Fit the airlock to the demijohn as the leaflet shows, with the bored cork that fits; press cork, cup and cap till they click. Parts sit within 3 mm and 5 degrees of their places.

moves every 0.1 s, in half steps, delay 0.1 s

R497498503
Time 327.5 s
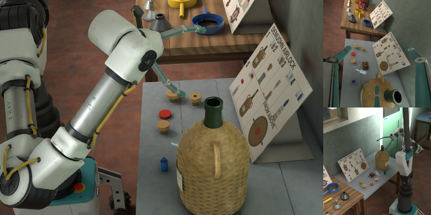C536 R497645500542560568584502446175t500404700i583548700m417548700e418665414

R500510513497502500500t500506500i495497500m505497500
R503530525496504502500t500512500i490494500m510494500
R506550546486508504500t500511500i490494500m510494500
R508562566479514506500t500511500i491495500m509495500
R508566579470518509500t500511500i490495500m510495500e556410466
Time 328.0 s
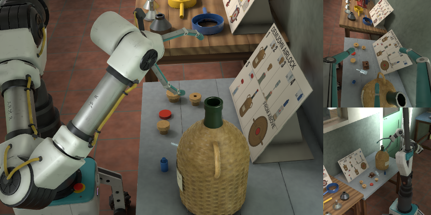C536 R498650504542563565583502444153t500417700i572541700m428541700e418664414

R507562578467520509500t500511500i491495500m509495500e585412479
R507554568468520508500t500511500i491495500m509495500e606438506
R508546560471520507500t500511500i491494500m509494500e622476534
R507540558471520507500t500511500i491494500m509494500e633504559
R509542562470520509500t500511500i490494500m510494500
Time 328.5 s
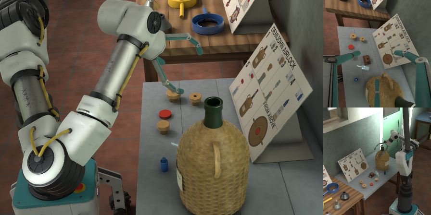C536 R500663516545577545575494435117t500436700i557532700m443532700e435651412

R512554580466522511500t500511500i490495500m510495500
R515570602464526509500t500511500i490495500m510495500e674528654
R520584622472524509500t500512500i490494500m510494500e649504640
R520592630485518506500t500512500i490494500m510494500e613478608
R520598630499512504500t500512500i490494500m510494500e573484578
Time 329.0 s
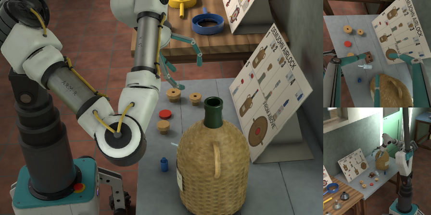C536 R503676531545587522566485426079t500456700i540523700m460523700e466656436

R520604627509508505500t500505500i496497500m504497500e541516567
R520606627515506504500t500503500i495497500m505497500
R522606629515504507500t500504499i495497499m505497499
R523602630508504519500t500512497i486492497m514493497
R526602630496506533500t500502500i497499500m503499500
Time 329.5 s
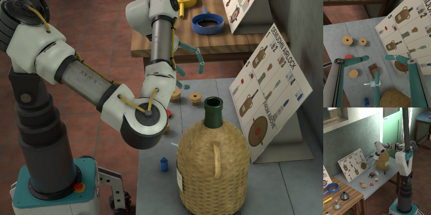C536 R507696556543587523562490422055t500467699i530517699m470517699e477659453

R529596626482506550500t500495501i503502501m497502501
R530594622472508560500
R526590614468506559500
R523590601468506552500e523498678
R515578577477504535500
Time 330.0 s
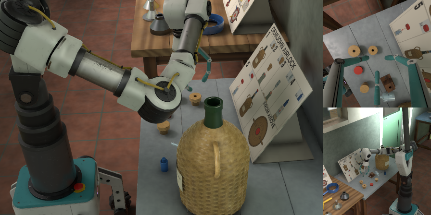C536 R511715578512599509560500420056t500465699i530517699m470517699e484664483

R509560549485504521500
R503538525
hold
hold
R499500502
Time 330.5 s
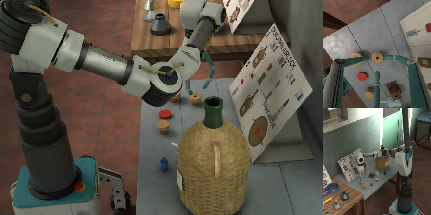C536 R512725585499600500558500419056t500465699i530517699m470517699e485665501

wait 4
R497496503
hold
hold
R499514504
R499532507
R499546507
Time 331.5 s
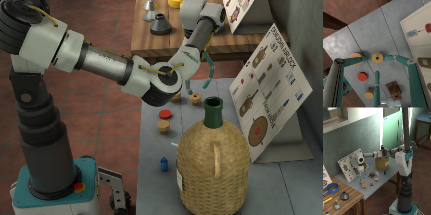C536 R512725586500600500558500419056t500465699i530517699m470517699e485665501

R501546506
R499540504501500498500
R499534502
R499524502
hold
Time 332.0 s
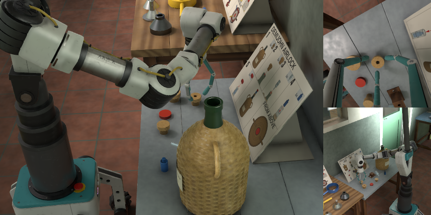C536 R512734587500600500558500419056t500465699i530517699m470517699e483667502

hold
hold
hold
R498500499t500505500i496498500m505497500
R498502499t500511500m508495500
Rt500505500i496497500m504497500
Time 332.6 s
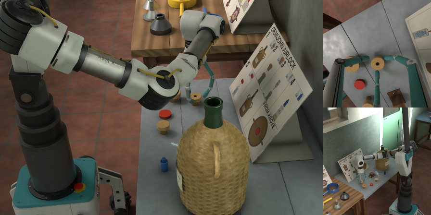C536 R512736587500600500558500419050t500468699i528516699m473516699e482668502

Rt500505500i496497500m504497500
Ri496498500
Rt500506499i493496498m507496498
Rt500517494i478488492m522488492
Rt500526491i467481487m533481486
R500494500t500521493i473484490m528484489
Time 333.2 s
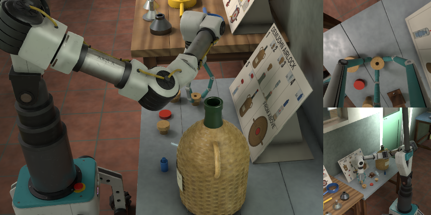C536 R512736586500600500558500419038t500476699i523513699m478513699e482668502

R499476494t500519494
R500450482501498498500t500518494i475484490m526484490e506490479
R498420455505492491500t500518495e510486441
R497400425510486482500
R495394401515478469500
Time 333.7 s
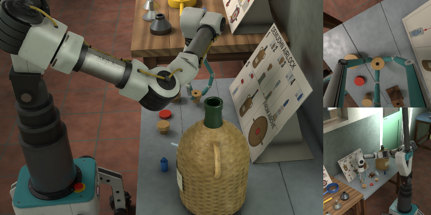C536 R512731584501600501559500419037t500477698i523513699m479513699e483667499

R493394388518476458500i475485491
R489400383519472448500
R488406382514472445500e461470324
R488408382506470445500
R489408380499470450500t500517495i475486491m526486490
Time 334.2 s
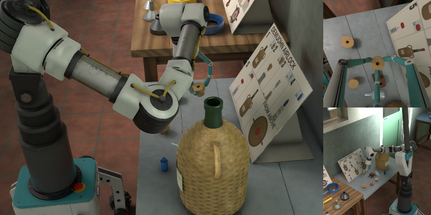C536 R514711564527595515570491429037t500477698i523513699m479512699e481662468

R493406378488470461500
R496404378480468474500
R499402378471468484500
R500404376468468489500
R500402376465470492500
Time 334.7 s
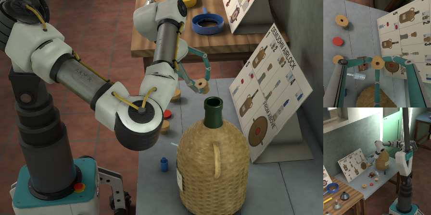C536 R515693541547587518578469445037t500477698i523513699m479513699e474650442

R500404376464470494500
R502402378465470495500
R502404378464470497500
R502402378466470498500m525484490
R502402378466472498500
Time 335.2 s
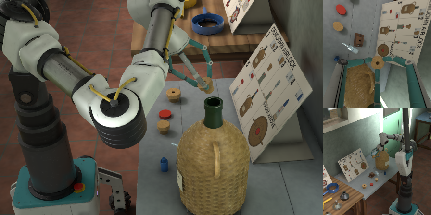C536 R516675517549587508585455471037t500477698i523513699m479513699e466634426

R502402378467474502500
R502402378469476506500
R506402379472478521500
R509402381478478536500e474450481
R511406385485480547500e486450489
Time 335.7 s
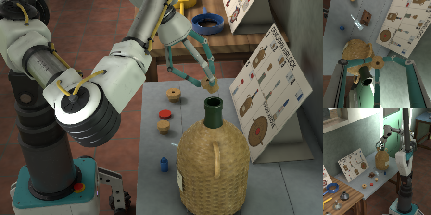C536 R517657492546589498588454496037t500477698i523513699m479512699e455622415

R511416395491480546500e491442495
R505434414495486535500e485446493
R502454437498490522500e479460488
R499474463e482476490
R498486483499498504500e488490493
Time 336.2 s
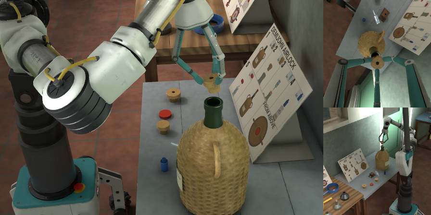C536 R517643473522597496597478509037t500477698i523513699m479512699e452612413

Re493494497
hold
hold
R499498502
hold
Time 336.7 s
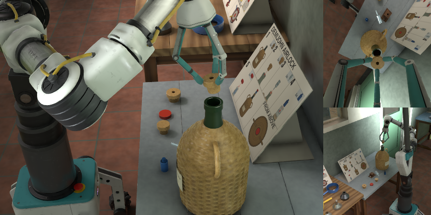C536 R517642470520598496597480510037t500477698i523513699m479512699e451610413

hold
hold
R506518505503500515500i474487491m526485490
R514538509506500528500e529504518
R520552511508500535500e535508521
R518556510506500531500e527506517
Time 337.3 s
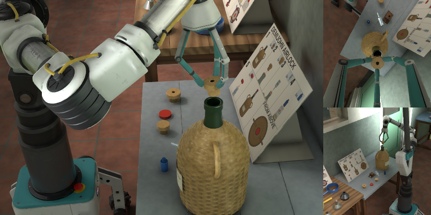C536 R518645471512599497599488510037t500477698i522514699m479512699e453610414

R509550508505500519500
R502546504
R497544503
R499548502
R500548500t500518495i473485490m527485490
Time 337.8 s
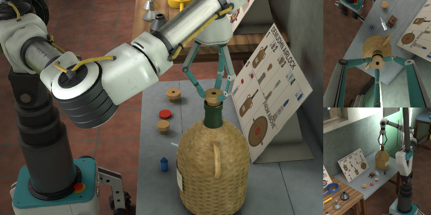C536 R519655472501600500599499510037t500476698i523513699m479512699e456611416

R500540500500500500500
R500536500t500520494i472485490m528485489
Rt500522493i472484490m529484489
Rt500524492i470483488m531483488
Rt500528490i465480485m536480485
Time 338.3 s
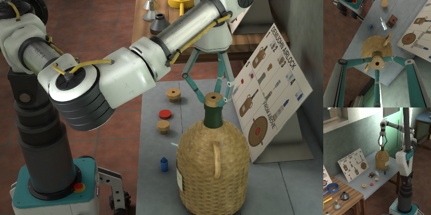C536 R519658472502600500599498510036t500476698i522512698m479512698e455613416

Rt500531489i461478483m539478482
Rt500533488i458476481m542476480
R501524498t500536486i455474478m546474477
R501506498t500537486
R500490500i454474478
R500488500
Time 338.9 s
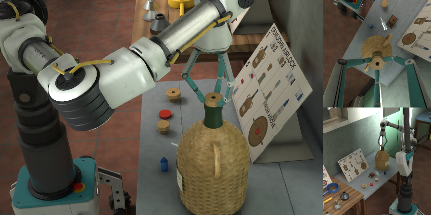C536 R519658472501600500599499510036t500476697i522512697m479512698e456613416

R498488499
hold
Rt500536487i455475478m544475478
hold
Rt500535487i456476479m542475479
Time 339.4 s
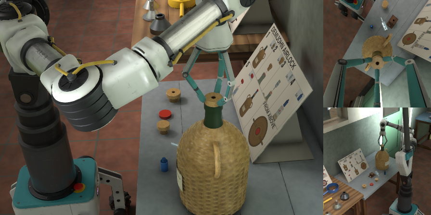C536 R519657472500600500599500510036t500476697i523512698m480512698e456613416

R500492500t500526491i466481486m533481486
R500494500t500509498i488493497m512493497
R500498500t500499500i501500500m500501500
Rt500499500i501501500m499501500
Rt500499500i501501500m499501500
Rt500499500i501501500m498501500
Rt500499500i501501500
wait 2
Ri499500500
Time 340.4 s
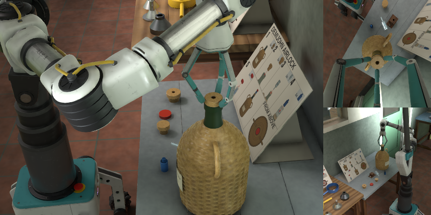C536 R519657472501600500599499510044t500472698i526514699m476513698e456613416

hold
R497498503
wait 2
R489476507
R479454516500498497500
R454444540497492485500
R429454566492484468500t500499500i501501500m497502500
R416488581489478450500t500497501m497502501
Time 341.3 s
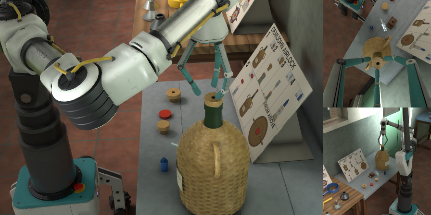C536 R516652475504600499599496512044t500472698i526514699m476514698e456612416

R415524588488474439500t500497501i502502501m497502501
R427562590488470436500t500497501
R438588589488464441500m499501500e462518480
R452606587489460460500
R462616585489456478500
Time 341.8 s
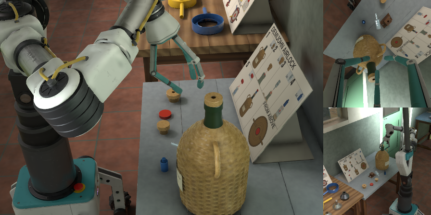C536 R505659490542590495587461531051t500468699i528516699m473516699e449612412

R474626582488454493500
R481632577486452499500
R489634571486452499500
R494636567486452499500
R499638564487452500500e530554527
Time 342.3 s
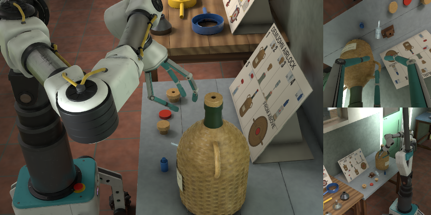C536 R501684505548587501570460559052t500468699i528516699m472516699e456620416

R504640562487454500500
R509642559489456501500
R513640554492460506500
R516630547495464522500
R521612538499468536500
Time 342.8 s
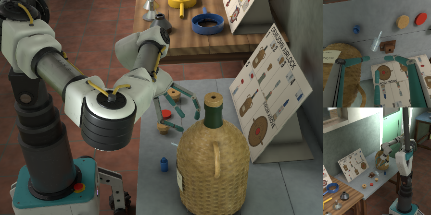C536 R503711517546589508551467579052t500468699i528516699m472516699e463632423

R520586526502476535500
R516560518501482527500
R510534510
hold
hold
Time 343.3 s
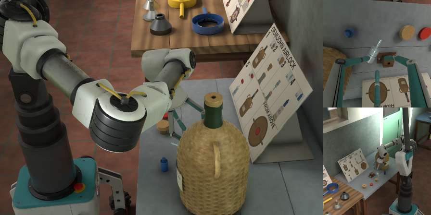C536 R505726521527595513545476586052t500468699i528516699m472516699e467637427

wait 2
R499498502
hold
Rt500475501i485492501m514491501
hold
Rt500480500i487492500m513492500
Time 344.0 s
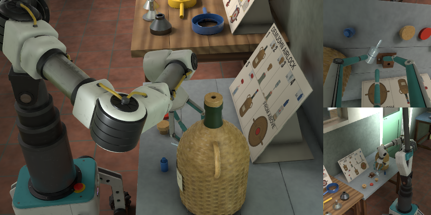C536 R505726521527595513544476586050t500452700i520512700m480512700e467637428

Rt500493499
hold
hold
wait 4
R501518506502502501500
R501536508502506501500
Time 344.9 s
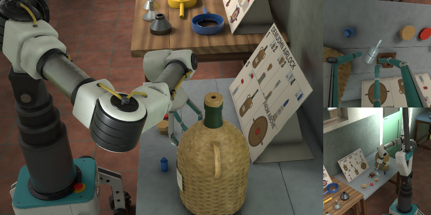C536 R505726521527595513544476586045t500440699i511506700m488506700e467637428

R505548509
R507546511
R508544509
R509538508
R506528505
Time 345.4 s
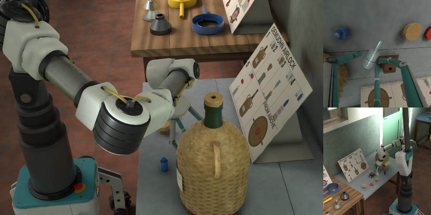C536 R506735523526596513547476585045t500440699i511506700m488506700e468641430

hold
hold
R499500502
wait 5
R500498500
hold
hold
hold
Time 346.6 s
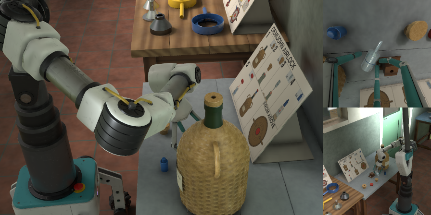C536 R507738523526596513547475585045t500440699i511506700m488506700e468643431

Rt500513500i494497499m506497499
Rt500523501m506497500
Rt500523500
Rt500521499
Rt500523497i499497500m502496499
